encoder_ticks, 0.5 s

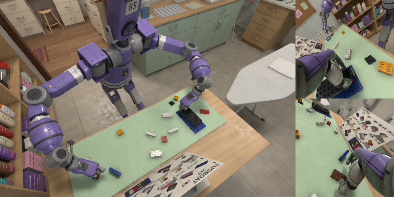R joints 97 95 -95 84 129 -47 -64, 401 -518 917, 0 1 -100, 84 54 1, 33, tips 16 12 113, 16 76 108, 6 44 75, -10 40 66. L joints 94 42 -78 85 109 -71 -67, 495 114 921, 0 0 -100, 21 98 0, 23, tips 16 -20 124, 15 -71 126, 7 -45 63, -10 -43 56. Torso joints 451. Base. Camera 733 -429 1729, -45 42 -79, 71 71 -3
3154,3124,971,3003,3521,1519,1321,33,16,12,113,16,76,108,6,44,75,-10,40,66,3115,2527,1166,3011,3288,1242,1281,23,16,-20,124,15,-71,126,7,-45,63,-10,-43,56,451,0,0,2048

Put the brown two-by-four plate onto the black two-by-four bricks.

3141,3113,954,2986,3547,1538,1290,22,17,23,105,17,71,106,6,44,72,-10,40,64,3147,2637,1182,3118,3360,1135,1193,29,16,-15,124,15,-77,126,7,-43,74,-10,-40,66,452,0,0,2048
